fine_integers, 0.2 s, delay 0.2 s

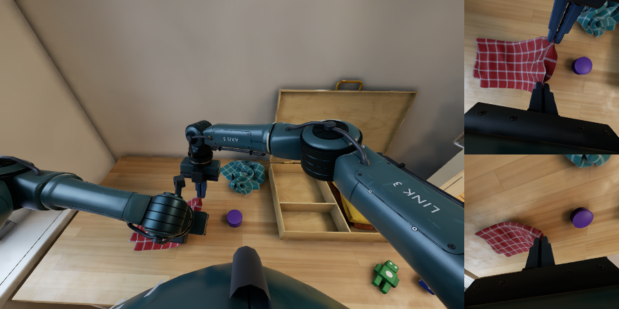R 436 128 852, -22 6 -97, -4 -100 -5, 3. L 332 136 852, 37 3 -93, -4 -100 -5, 3. Base. Head 4 42. Camera 113 6 1320, 74 5 -67, 7 -100 0
43646,12834,85236,-30686,478,3504,324,33234,13620,85204,-30398,785,-5850,274,0,0,0,700,7323

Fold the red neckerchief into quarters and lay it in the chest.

45012,12076,91282,-30617,1216,3519,556,34389,13468,91291,-30439,1665,-5831,469,-4,11,0,685,7323
